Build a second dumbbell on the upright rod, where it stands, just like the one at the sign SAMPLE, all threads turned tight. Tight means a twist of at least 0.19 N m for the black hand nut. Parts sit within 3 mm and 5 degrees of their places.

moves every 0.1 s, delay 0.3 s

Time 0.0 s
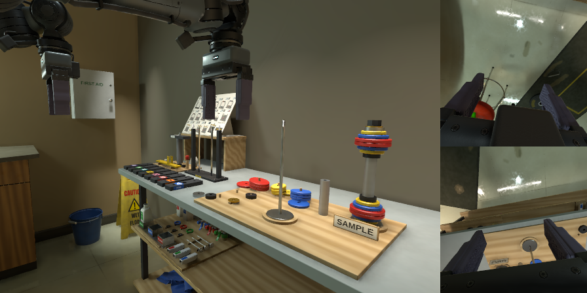C507 R502500374500600500435500576094e446462305 L404498393500600500565500424094e322466362

hold
B501501503
B505505512
B510509525
B514514537
B517518547
B521522556
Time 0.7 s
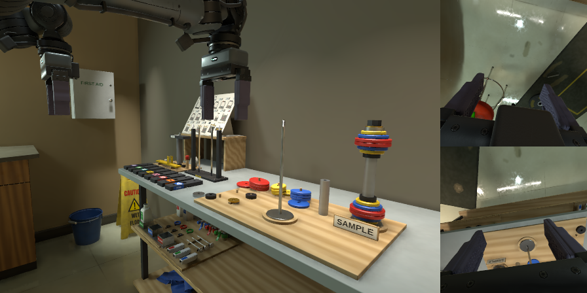C507 R500500379500600500433500574094e446462307 L402498395500600500567500426094e321466362

B524525563
B525527569
B526529573
B527530575
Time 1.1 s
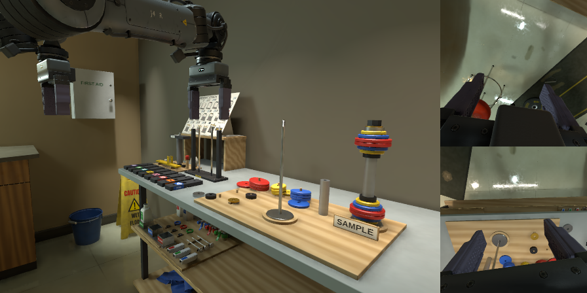C507 R490500409500600500422500563094e448462327 L390498410500600500578500437094e316466364

B527530575
B526529573
B525527568
B523524562
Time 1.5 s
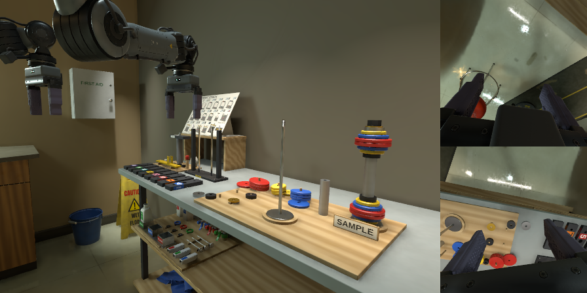C507 R466500450500600500410500544094e443462360 L369498429500600500590500456094e307466367

B520521555
B517517545
B513513534
B508509523
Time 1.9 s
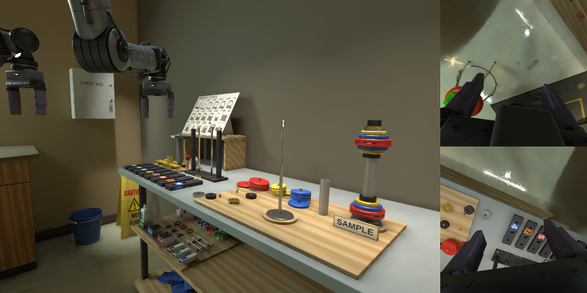C507 R437500481500600500403500525094e433462390 L346498440500600500597500475094e298466367

B504504511
hold
hold
hold
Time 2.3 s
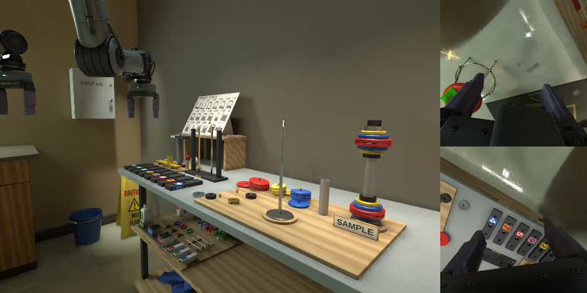C507 R421500494500600500401500515094e425462404 L335498444500600500599500485094e293466367

hold
hold
hold
hold
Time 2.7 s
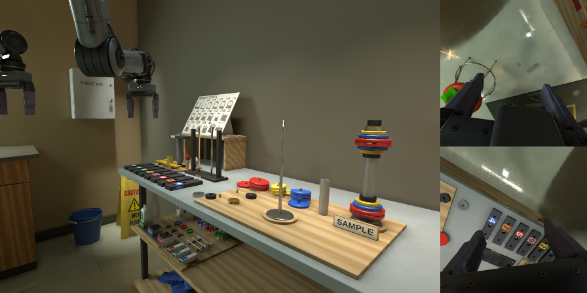C507 R422500493500600500401500515094e425462404 L335498444500600500599500485094e293466367

hold
Re495500500
R506499499500500500476
R519496497
R500500500
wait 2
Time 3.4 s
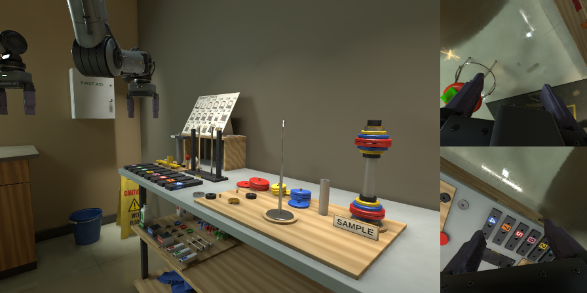C507 R422500493500600500401500515094e423462404 L335498444500600500599500485094e293466367

hold
hold
R502500500501500499500
R514498498505500494500
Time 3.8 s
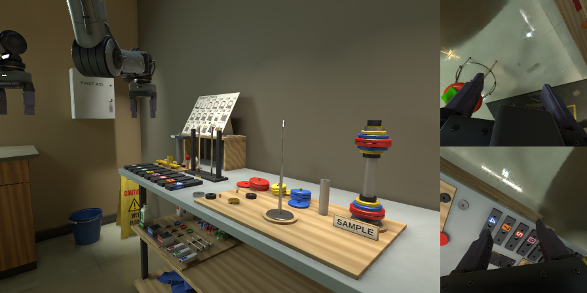C507 R422500493500600500401500515070e423462405 L335498444500600500599500485094e293466367

R528496496511500487500
R542494495515499482500
R551492494517496479500
R554490493514489478500
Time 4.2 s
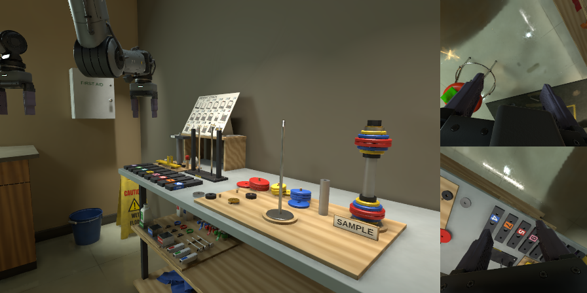C507 R425499493504600503401503516070e426463403 L335498444500600500599500485094e293466367

R553490493508483478500
R551490494503479479500
R550490495499478479500
R548490495495477480500
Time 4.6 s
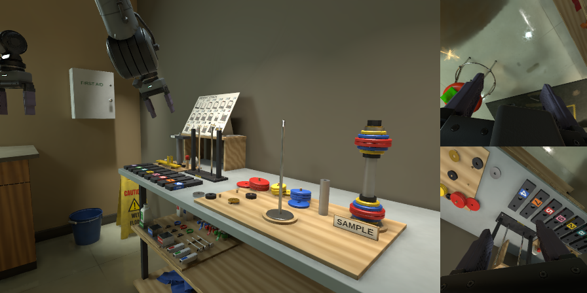C507 R449495490535589530407535508070e461460388 L335498444500600500599500485094e293466367

R546489496492477481500
R544489496490478482500
R543489496488478483500
R542489496486478484500
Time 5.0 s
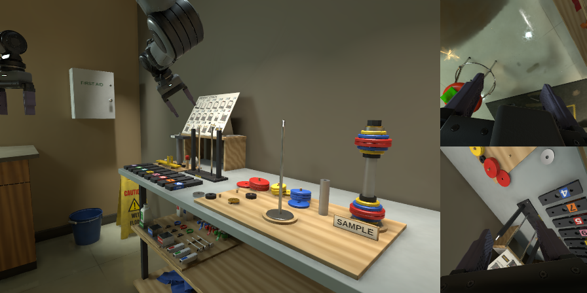C507 R468491488548577541422559481070e477451383 L335498444500600500599500485094e293466367

R541489497485478484500e521477495
R541489498485478485500
R541489498484479486500
R539490497483479486500
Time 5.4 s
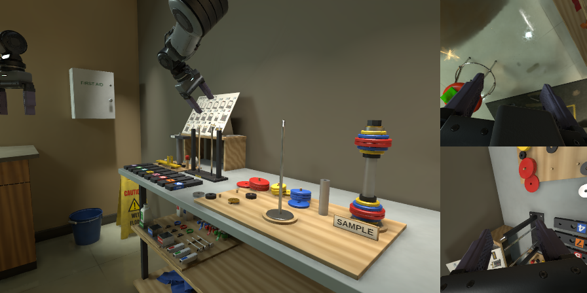C507 R487486486553572546452570447070e489441378 L335498444500600500599500485094e293466367

R539490498483478486500
R541490498484478486500
R541490498484478486500
R542490497483479486500
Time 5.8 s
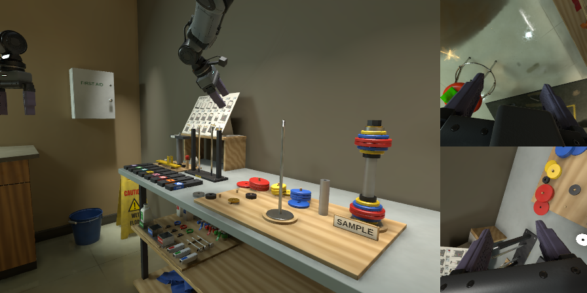C507 R505482485554571546490559420070e498429377 L335498444500600500599500485094e293466367

R545490497483479486500
R548491497484478486500
R551491496485479487500
R552493495487483489500
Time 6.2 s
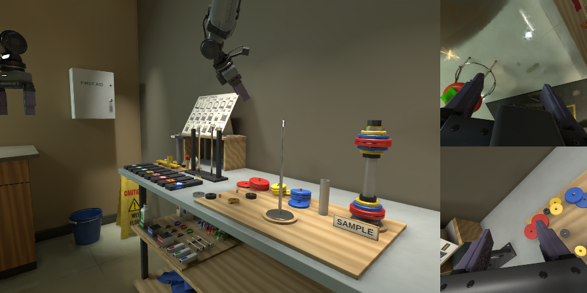C507 R524477484554571546530535411070e505416376 L335498444500600500599500485094e293466367

R550495495490487492500
R542498495495493495500
R531499496
R516501497
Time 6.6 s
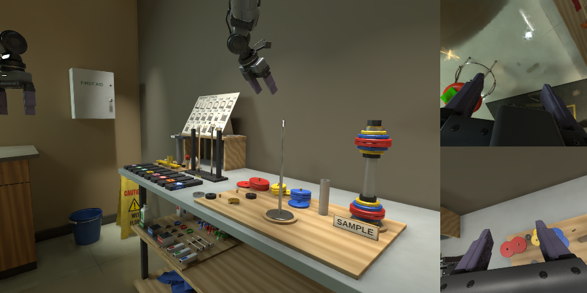C507 R546474483554571546560506420070e508407375 L335498444500600500599500485094e293466367

hold
hold
R500500500
hold
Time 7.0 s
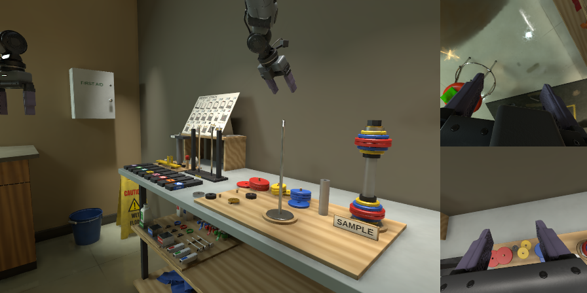C507 R560473481554571546565500424070e508406376 L335498444500600500599500485094e293466367

R500502500 L500502500
R499506500e500507500 L500506500e500506500
R499510500e500512500 L500510500e500512500
R500514500e500515500 L500513500e500516500
R501516501e500517500 L500517500e500518500
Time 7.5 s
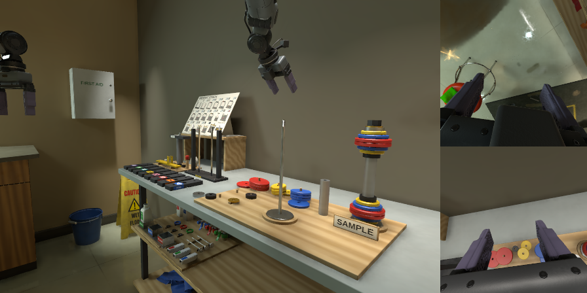C507 R560474481554570546565500424070e508406376 L335499444500600500599500485094e293466367

R500521500e500520501 L500521500e500520500
R499524500e500522501 L500524500e499520499
R500526500e499523501 L500526500e499519499
R500523500e500521500 L500523500e500519499
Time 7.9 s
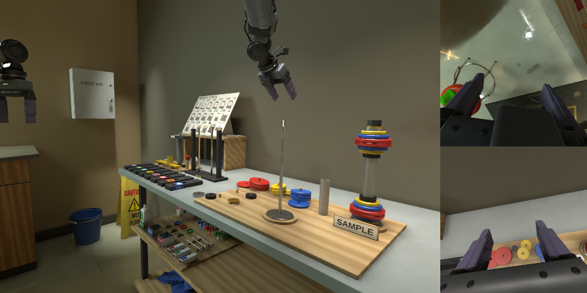C507 R560481481554570546565500424070e508413376 L335506444500600500599500485094e293472367

R500519500e500519500 L500519500e500520500
R501518500e500519500 L500518500e500520500
R500520500e500520500 L500520500e500520500
R500520500e500520500 L500519500e500520500
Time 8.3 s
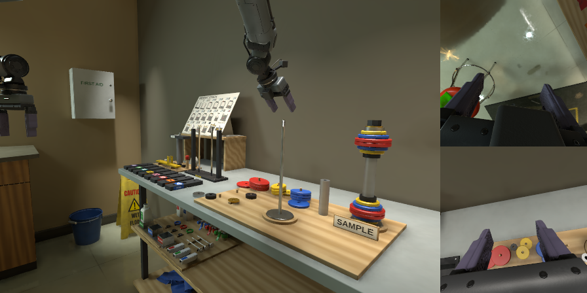C507 R560492481554570546565500424070e508425376 L335518444500600500599500485094e293483367

R500520500e500520500 L500520500e500520500
R500519500e500520500 L500519500e500520500
R500520500e500520500 L500520500e500520500
R500520500e500520500 L500520500e500520500
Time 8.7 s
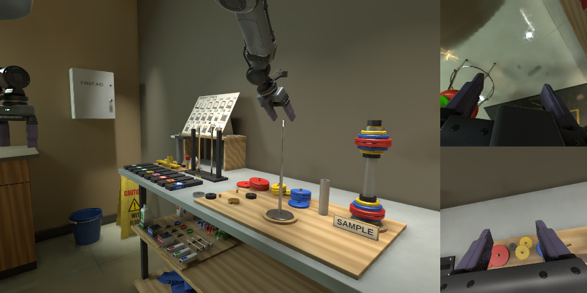C507 R560500481554571546565500424070e508431376 L335525444500600500599500485094e293490367

R500519500e500519500 L500519500e500520500
R500518500e500519500 L500519500e500520500
R500520500e500520500 L500520500e500520500
R500521500e500520500 L500520500e500520500
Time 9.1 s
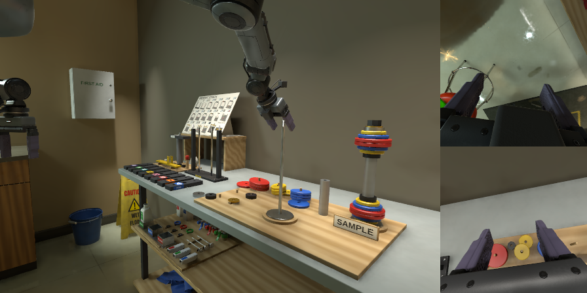C507 R560509481554571546565500424070e508440376 L335534444500600500599500485094e293499366

R499520500e500520500 L500519500e500520500
R500519500e500520500 L500520500e500520500
R500521500e500521500 L500521500e500520500
R500520499e500520500 L500520500e500520500
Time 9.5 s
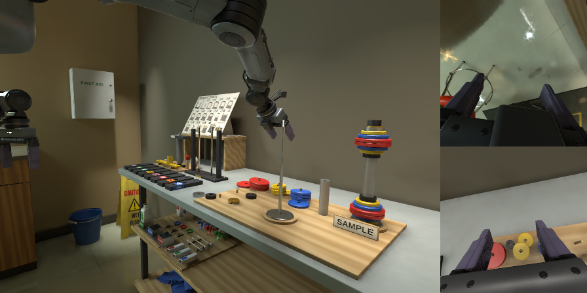C507 R560518481554571546565500424070e508449376 L335543444500600500599500485094e293508366

R500519500e500519500 L500519500e500520500
R501519500e500519500 L500519500e500520500
R500521500e500521500 L500521500e500520500
R500520500e500520500 L500520500e500520500
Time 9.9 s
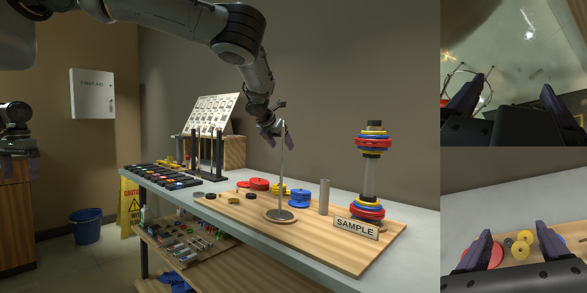C507 R560527481554571546565500424070e508458376 L335552444500600500599500485094e293517367

R500519500e500519500 L500519500e500520500
R500519500e500519500 L500519500e500520500
R500520500e500520500 L500520500e500520500
R500520500e500521500 L500520500e500520500
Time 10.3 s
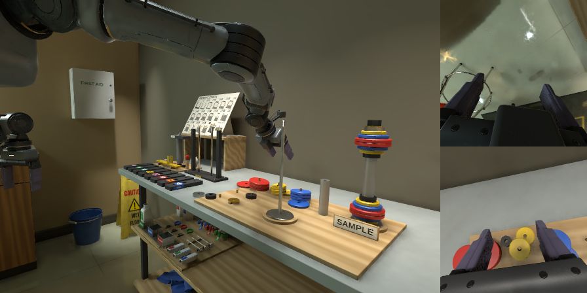C507 R560536481554571546565500424070e508467376 L335561444500600500599500485094e293526367

R500518500e500520500 L500518500e500520500
R500515500e501517499 L500514500e501520501
R500510500e501513500 L500510500e501516501
R500506500e500508500 L500507500e500509501
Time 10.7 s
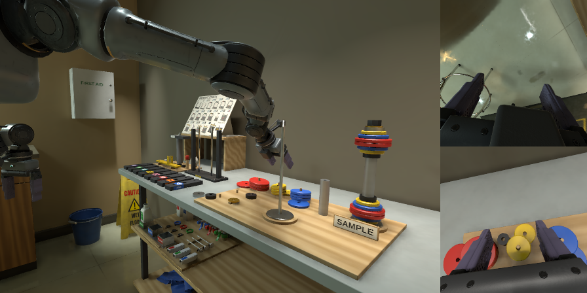C507 R560545481554571546565500424070e508476376 L335570444500600500599500485094e293535367

Le500503500
hold
hold
R498507500500500497500
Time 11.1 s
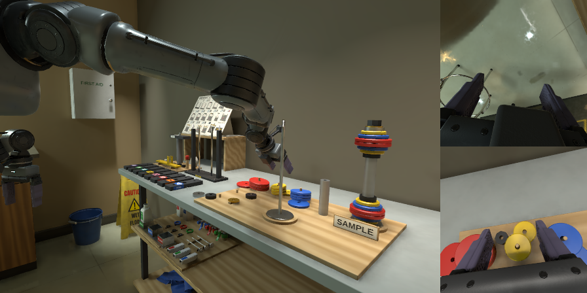C507 R560548481554571546565500424070e508482376 L335574444500600500599500485094e293541367

R496514499500500493500
R494518499500500490500
R496518500501500489500
R498519500501500493500
R500519500500500497500
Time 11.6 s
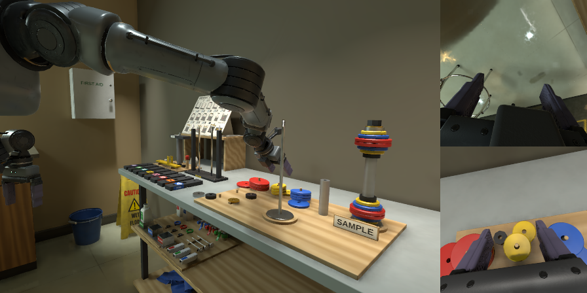C507 R560551481557568546565497424070e508483375 L335574444500600500599500485094e293541367

R502517500500500498500
R502514500
R501509499
hold
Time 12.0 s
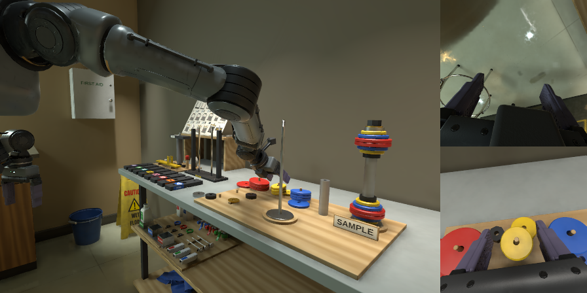C507 R559561481564561546564490424070e506489376 L335574444500600500599500485094e293541367

hold
hold
R500499501
R500499501500500500460
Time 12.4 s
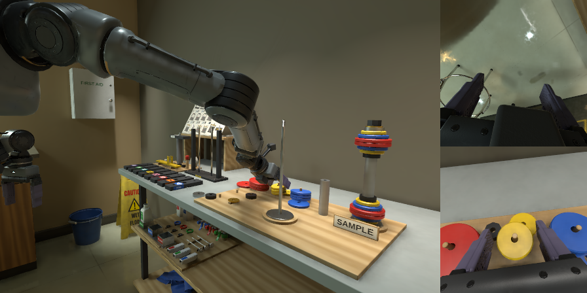C507 R559563481565560547564490424070e505490376 L335574444500600500599500485094e293541367

R500499501500500500460
R500500501500500500460
hold
R500500500500500500460
R499500500500500500490
